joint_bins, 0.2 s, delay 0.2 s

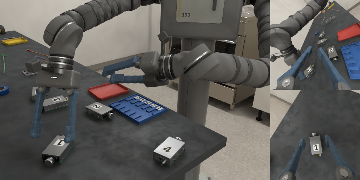R joints 67 38 -63 77 -149 86 4, 737 -284 70, 47 3 -88, 8 -100 0, 76. L joints 53 7 -50 74 -95 71 -132, 552 -197 169, -14 -95 -26, -58 29 -76, 22. Camera 1195 77 437, -87 -28 -41, -30 95 -1

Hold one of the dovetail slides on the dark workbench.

125 127 128 125 128 123 129 156 128 128 128 128 128 128 128 46
